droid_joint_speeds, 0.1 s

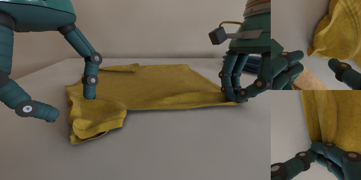R joints 95 78 -73 125 95 -84 69, 388 -221 824, -14 -1 -99, 99 -1 -14, 0, tips 0 -5 144, 12 1 144, -12 7 147. L joints 120 69 -92 136 -75 62 49, 313 90 866, -19 -21 -96, 79 -62 -2, 37, tips 0 28 146, 12 -27 147, -12 -27 147. Torso joints 393. Base. Head 0 29. Camera 188 0 946, 88 0 -48, 0 -100 0

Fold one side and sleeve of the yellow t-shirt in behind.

[-0.01, 0.00, 0.00, 0.00, 0.00, 0.00, 0.00, 1.00, 0.000, 0.000, 0.000, 0.000, 0.000, 0.000, 0.000, 0.000, 0.000, 0.22, -0.04, -0.18, 0.12, -0.18, -0.09, 0.89, 0.70, 0.000, 0.000, 0.000, 0.000, 0.000, 0.000, 0.000, 0.000, 0.000, 0.002, 0.000, 0.000, 0.00, 0.00, 0.00]
